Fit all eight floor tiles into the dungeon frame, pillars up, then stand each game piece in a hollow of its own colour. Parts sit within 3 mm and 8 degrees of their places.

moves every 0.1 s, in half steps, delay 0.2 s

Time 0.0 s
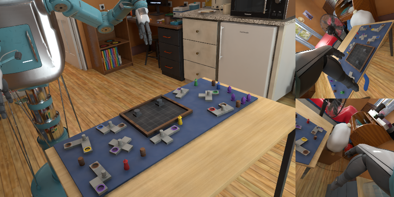C528 R367587421500600500526500404096t515488623i521606624m504606625e290540423 L489565520500600500474500597096t515512623i521394624m504394625e435551579

hold
B500503501
B499510505
B497520511
B495530516
B494539520
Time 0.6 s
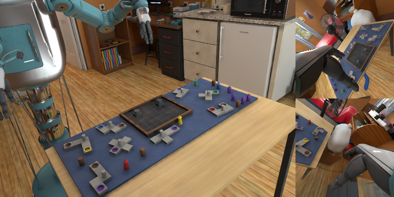C528 R370587422500600500527500404096t515488623i521606624m504606625e293540423 L491565522500600500473500596096t515512623i521394624m504394625e437551581

B493547524
B492553528
B490559531
B489563533
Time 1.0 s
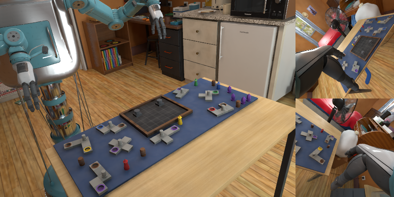C528 R394587433500600500534500406096t515488623i521606624m504606625e314540428 L508565541500600500466500594096t515512623i521394624m504394625e448551593

B489565534
B489565534
B490564534
B490562533
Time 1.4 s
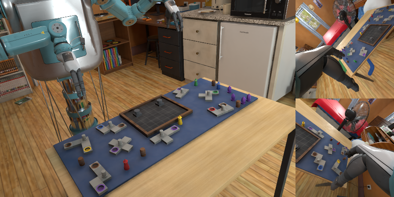C528 R429587451500600500543500410096t515488623i521606624m504606625e348540438 L531565571500600500457500590096t515512623i521394624m504394625e465551616

B490559531
B491553528
B493547524
B494539520
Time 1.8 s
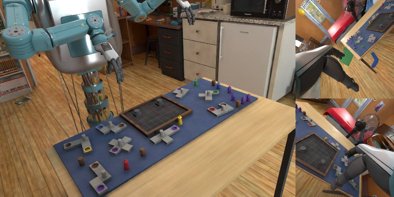C528 R460587473500600500552500415096t515488623i521606624m504606625e382540451 L550566602500600500448500585096t515512623i521394624m504394625e480552641

B495531516
B497522512
B499512506
hold
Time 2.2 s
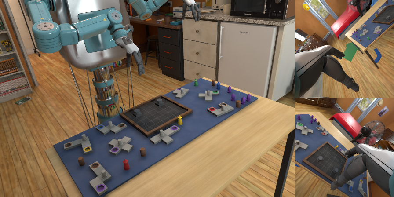C528 R478587487500600500557500418096t515488623i521606624m504606625e403540462 L560566621500600500443500582096t515512623i521394624m504394625e488552657

hold
hold
hold
hold
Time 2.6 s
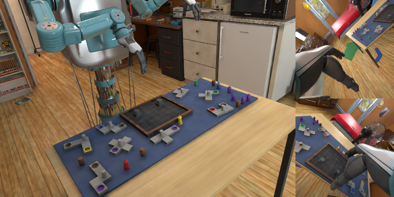C528 R479587488500600500557500418096t515488623i521606624m504606625e406540464 L561565622500600500443500582096t515512623i521394624m504394625e490551660

hold
hold
hold
Ri501500500
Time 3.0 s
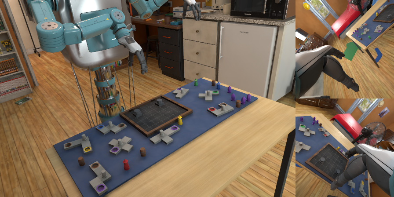C528 R479587488500600500557500418096t515488623i521606624m504606625e406540464 L561565622500600500443500582096t515512623i521394624m504394625e490551660

Ri502500500m501500500
Rm502500500
Rm502500500
hold
Ri501500500
hold
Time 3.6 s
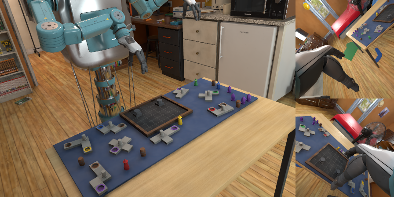C528 R479587488500600500557500418096t515488623i523606624m506606625e406540464 L561565622500600500443500582096t515512623i521394624m504394625e490551660

hold
R495498496t500504501i500492501m500495500 L499500494
R490496490500498500500t500510501i500486501m500489500 L500500484500502500500
R474492472500494500500t500511501i500486501m500488500 L498498460500508500500
R457488454500490500500t500513500i500489500m500488500 L496496436500512500500
R438484434500488500500t500512500i500489500m500488500 L495496409500516500500
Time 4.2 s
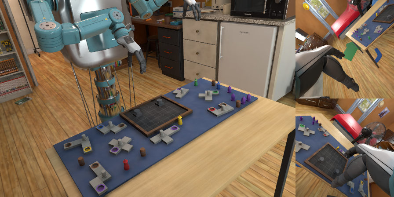C528 R478586487500600500558500419087t515495624i524594626m506599625e405539463 L561565620500600500444500583096t515512623i521394624m504394625e490552660

R425480421500484500500t500512500i500489500m500488500e380462465 L492494390500518500500
R419478416500484500500t500513500i500489500m500488500e369456473 L492494380500520500500
R418476413500484500500t500511500i500488500m500488500e366456486 L494494378498520499500
R418476413500484500500t500510500i500488500m500488500e370458500 L494494378498522499500
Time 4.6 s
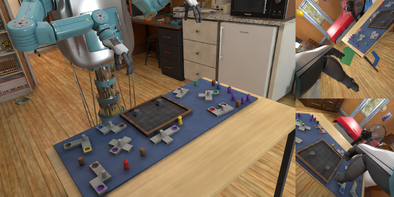C528 R464583472500600499566500425058t515509624i524581626m506584625e386535456 L559564600500600501454499589096t515512623i521394624m504394625e498551658

R418476413500482500500t500509500i500494500m500488500 L491494379497522500500
R418476413502482501500t500509500i500495500m500495500 L492494380499520502500
R417476412502484501500t500503500m500495500 L494494378498520499500
R418476413500484500500t500504500m500498500 L495494377498522499500e590416456
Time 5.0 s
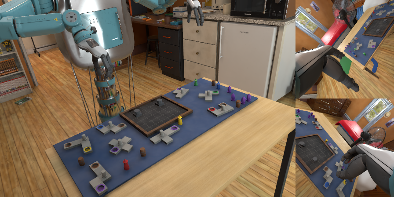C528 R446578454500600500575500434033t515522624i524569626m506569626e359526456 L558563574500600500468499595096t515512623i521394624m504394625e515545653

R421478416500484500500t500502499i500498499m500498499 L492494377497522500500e589390445
R433482430500486500500t500507499i500496499m500496499 L494494381497520500500
R448484444500490500500t500502500i500500499m501500500 L494494384497520500500
R466490463500492500500i500501500 L497494384498520499500e553338387
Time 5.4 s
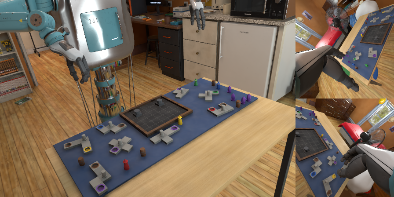C528 R430573436500600500582500443025t515526624i524566625m506566625e340519463 L556562548500600501484499599096t515512623i521394624m504394625e534527643

R482496481m500502501 L497494384498518499500e536378373
R493500492t500499500 L494496394497516500500
L497496414497514500500
L498496445497510500500
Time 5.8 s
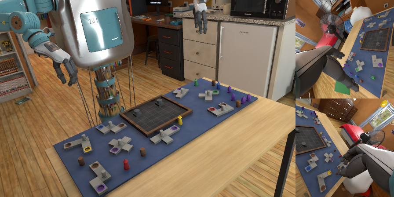C528 R423571429500600500585500447023t515528624i524566625m507566625e335517466 L555561524500600502497498600096t515512623i521394624m504394625e546496620

L498498470
L500498487497502500500
hold
hold
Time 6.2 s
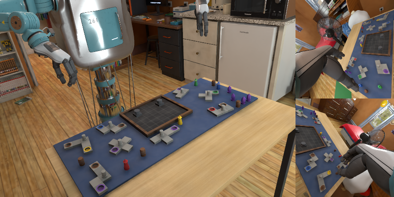C528 R423571429500600500585500447024t515527624i524566625m506567626e335517466 L554561514500600501504499600096t515512623i521394624m504394625e548490606

L500500500498500499500
hold
hold
hold
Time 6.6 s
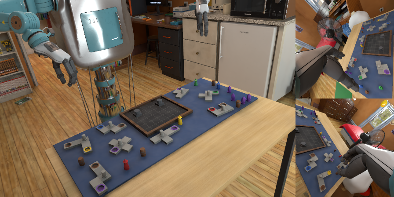C528 R423571429500600500585500447024t515527624i524566625m506567626e335517466 L554561514500600500504500600096t515512623i521394624m504394625e548491605

R500506500e500508500 L502506501e500506500
R500518500e500524500 L502518501e501516498
R500530500e498542499 L500530500e502528497
R501540498e498552499 L501540498e504538498
R500550500e500556497 L501550498502500501500e505544497
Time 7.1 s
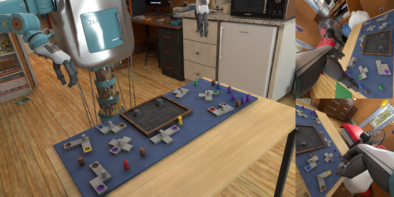C528 R423573429500600500585500447024t515527624i524566625m506567626e335519466 L555562514500600500504500600096t515512623i521394624m504394625e548492605

R500554500e500558497 L500554500e505546497
R500554500e500556497 L500554500e507548498
R500548500e500550497 L500546500e506546499
R500542500e500548497 L501542498e504544501
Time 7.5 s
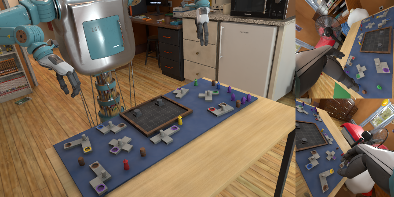C528 R423583429500600500585500447024t515527624i524566625m506567626e334531465 L555573514500600501504499600096t515512623i521394624m504394625e549501605

R500546500e501550496 L500546500e506546499
R500546497e501550496 L500546500e507546501
R500542500502500501500e500544497 L500542500e506544502
R500536500e500538497 L500536500e504538501
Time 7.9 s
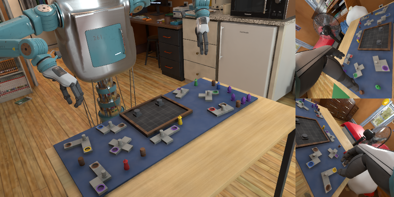C528 R423593429500600500585500447024t515527624i524566625m506567626e334541465 L555583514500600501504499600096t515512623i521394624m504394625e551511605

R500534500e500536497 L500536500e504536501
R500536500e498536496 L500536500e504536501
R500538500e498540496 L500538500e504540501
R500540500e497544498 L500540500e506546502
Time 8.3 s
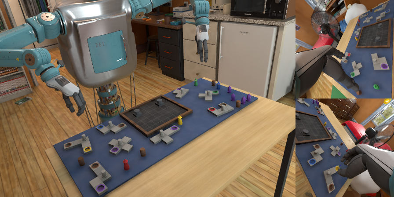C528 R423601429500600501585501447024t515527624i524566625m506567626e334550464 L555590514500600501504499600096t515512623i521394624m504394625e552519605

R500540500e497542498 L500540500e506544502
R500538500e497538498 L499538502e506542502
R500534500498500499500e497536498 L499534502e505540504
R499526502e497534498 L500526500e503540505
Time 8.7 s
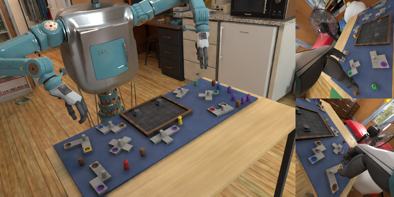C528 R423610429500600501585501447024t515527624i524566625m506567626e334559463 L555599514500600501504499600096t515512623i521394624m504394625e553528605

R499514502e497524498 L498514499498500499500e502526507
Re500512500 L499502502
R500498500 L499498502
hold
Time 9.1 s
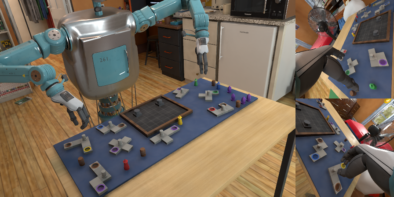C528 R423616429500600500585500447024t515527624i524566625m506567626e333566463 L555605514500600500504500600096t515512623i521394624m504394625e553536606

hold
hold
R499502502
R500506500
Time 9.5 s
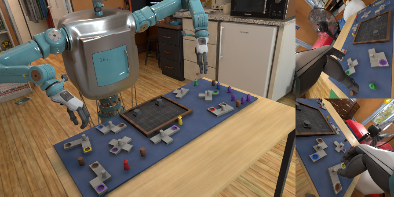C528 R423615429500600500585500447024t515527624i524566625m506567626e333566463 L555605514500600500504500600096t515512623i521394624m504394625e553536607

R501514498
R500522497
R498530499
R498538499
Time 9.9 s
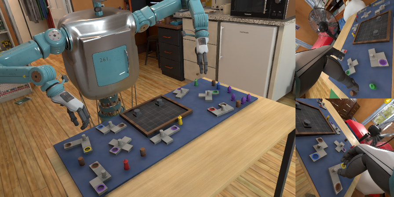C528 R423616429500600500585500447024t515527624i524566625m506567626e333566463 L555605514500600500504500600096t515512623i521394624m504394625e553536607

R501542498
R501542498
R500534500
R499526502500498500500
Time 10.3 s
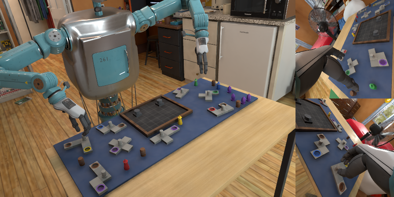C528 R423624428500600500585500447024t515527624i524566625m506567626e334569463 L555605514500600500504500600096t515512623i521394624m504394625e553536607

R500514500
R500508500
hold
hold
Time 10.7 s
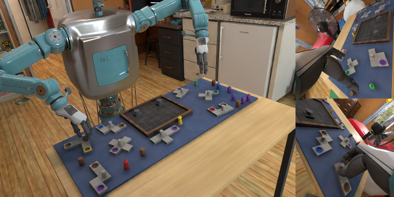C528 R423629428500600500585500448024t515527624i524566625m506567626e334570463 L555605514500600500504500600096t515512623i521394624m504394625e553536607

hold
Rt500505500i500496500m500494499
hold
hold
Rt500504500i500496500m500496500
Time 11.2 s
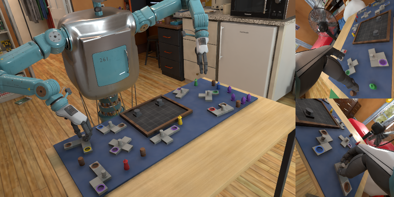C528 R423630429500600500585500448020t515529624i524564625m506564625e334571463 L555605514500600500504500600096t515512623i521394624m504394625e553536606

Rt500504500m500496500
Ri500496500m500496500
Rt500504500i500496500m500496500
Rt500499500i500496500m500496500
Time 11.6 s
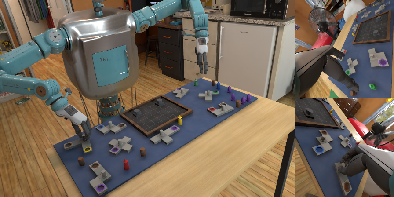C528 R423630429500600500585500448010t515534624i524560625m506558625e334571463 L555605514500600500504500600096t515512623i521394624m504394625e553536606

Rt500502500i499500500m500500499
Rt500506498i499499499m500499499
Rt501512496i499498498m500498498
Ri499496498m500496498
R500498500t501509497i499495498
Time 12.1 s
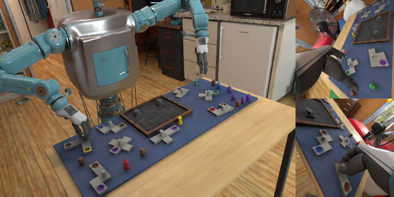C528 R423630429500600500585500448008t515535625i524559625m506557625e334571463 L555605514500600500504500600096t515512623i521394624m504394625e553536606

R500492500i499494499
R505478504
R513458510
R530446523500498500500
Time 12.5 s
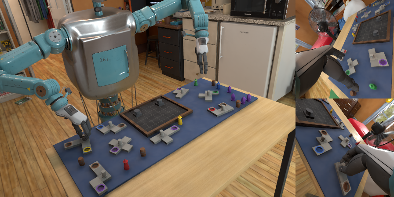C528 R423629429500600500585500448006t515537624i524559625m507557625e334570463 L555605514500600500504500600096t515512623i521394624m504394625e553536606

R551442542500496500500
R570454560500494500500
R586472572500492500500
R594488578500492500500e590556459
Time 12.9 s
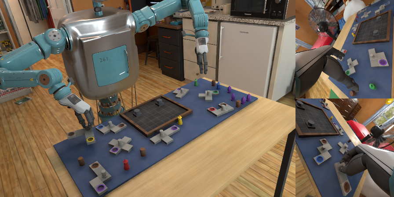C528 R429619434500600500586500449006t515537624i524559626m507557625e337571461 L555605514500600500504500600096t515512623i521394624m504394625e553536606

R594496581500492500500
R594498581500492500500
R594500581500492500500
R594500581500492500500
